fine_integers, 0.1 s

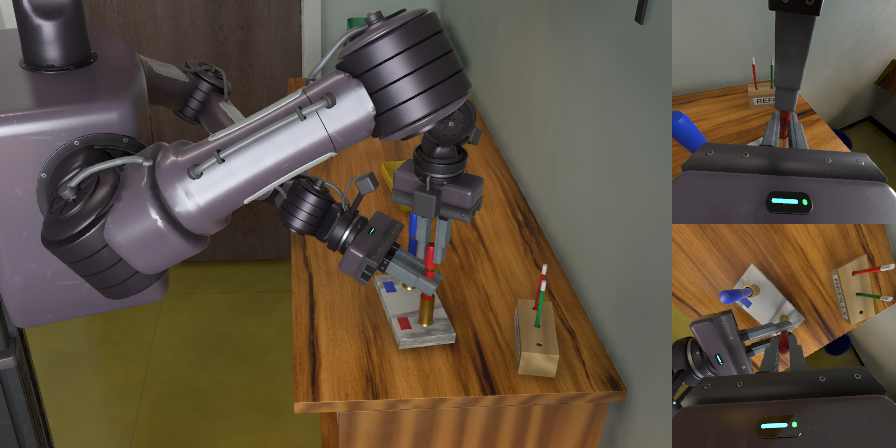R 491 -74 143, 0 0 -100, 65 -76 0, 13. L 492 -76 91, 67 -65 -36, -70 -72 0, 11. Base. Camera 56 -864 740, 30 80 -53, 94 -34 1
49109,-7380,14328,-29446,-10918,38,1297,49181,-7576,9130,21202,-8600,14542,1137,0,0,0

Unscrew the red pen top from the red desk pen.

49115,-7329,14368,-26050,-17542,54,0,49205,-7612,9079,21216,-8626,14537,1,0,-1,0
